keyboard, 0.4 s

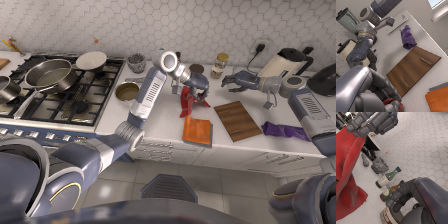R 304 481 457, -34 84 43, -79 -50 35, 35, tips 15 22 124, 24 72 125, 6 72 125, -10 41 66, -21 39 59. L 136 446 359, 17 98 1, -98 17 -4, 0, tips 18 -48 121, 24 -56 126, 6 -49 123, -10 -43 56, -22 -42 51. Base. Head 6 57. Camera 1050, 0 84 54, 100 0 0

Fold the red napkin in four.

L> a13 r33 s11 e1
